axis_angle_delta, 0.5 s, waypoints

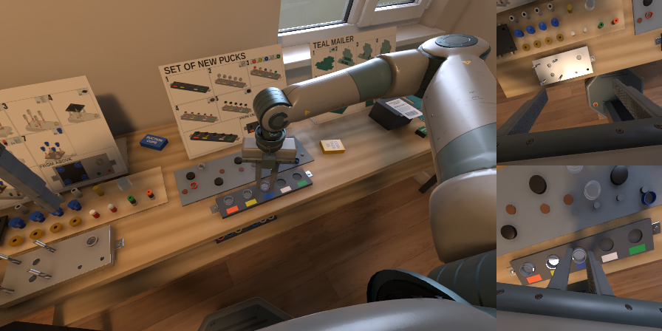R 466 -179 797, 0 0 -100, -34 -94 0, 27. L 389 296 1015, 0 0 -100, 0 -100 0, 128. Camera 129 -22 1311, 62 -19 -76, -29 -96 0

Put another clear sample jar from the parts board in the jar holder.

right position: -0.1 -0.1 -0.4; rotation: 0.08 0.68 0.73 0.6; gripper: 1.7
left position: 0.0 0.0 -0.1; rotation: 0.66 -0.71 -0.24 0.1
